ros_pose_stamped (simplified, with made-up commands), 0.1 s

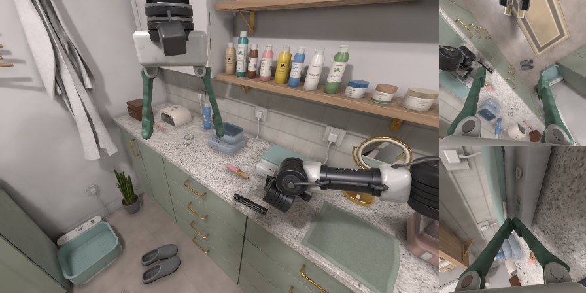R 758 -287 85, 83 -36 -42, -39 17 -91, 0. L 511 48 437, 0 0 -100, 0 100 0, 124. Camera 201 -5 602, 83 -4 -55, -5 -100 0
right_pose: {position: {x: 0.7580, y: -0.2875, z: 0.0851}, orientation: {x: -0.463, y: 0.705, z: -0.450, w: 0.294}}
right_gripper: {position: 0.0000}
left_pose: {position: {x: 0.5105, y: 0.0477, z: 0.4373}, orientation: {x: 0.000, y: 1.000, z: 0.000, w: 0.000}}
left_gripper: {position: 0.1240}

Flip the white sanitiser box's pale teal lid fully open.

right_pose: {position: {x: 0.7637, y: -0.3009, z: 0.0711}, orientation: {x: -0.459, y: 0.693, z: -0.464, w: 0.307}}
left_pose: {position: {x: 0.5105, y: 0.0479, z: 0.4373}, orientation: {x: 0.000, y: 1.000, z: 0.000, w: 0.000}}
